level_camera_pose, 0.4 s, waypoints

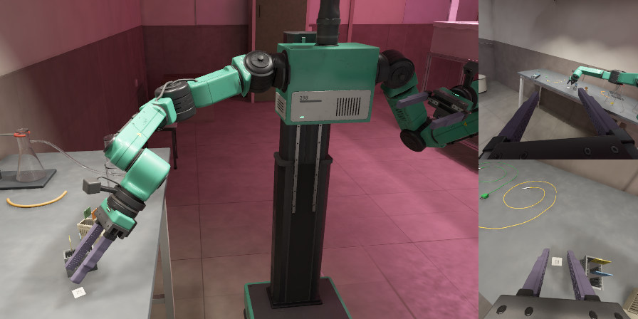R -308 456 590, -58 71 -40, -57 0 82, 36. L 395 218 821, -85 7 -53, -52 -30 80, 80. Camera 510, 0 37 93, 100 0 0
R423614397442571460443500582036 L599554455415507447448470580080

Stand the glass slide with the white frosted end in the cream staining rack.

R423619398442571459442500582036
